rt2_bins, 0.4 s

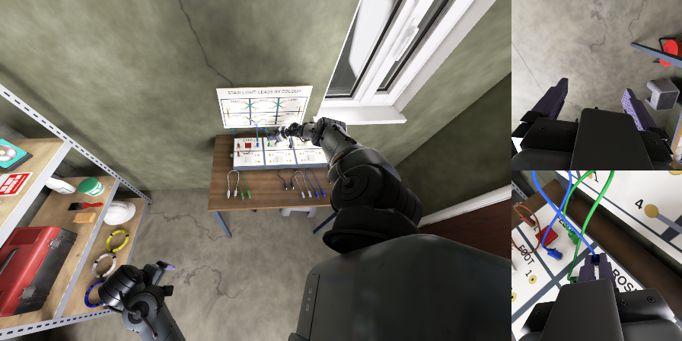R 378 -808 874, 73 -14 -67, -19 -98 0, 12. L 492 63 951, 0 0 -100, 0 -100 0, 94. Base. Head -69 57. Camera 185 -65 1668, 20 -50 -84, -93 -36 0

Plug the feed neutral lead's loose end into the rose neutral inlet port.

0 129 128 124 128 128 128 255 128 128 128 128 128 128 0 128 128 128 128 128
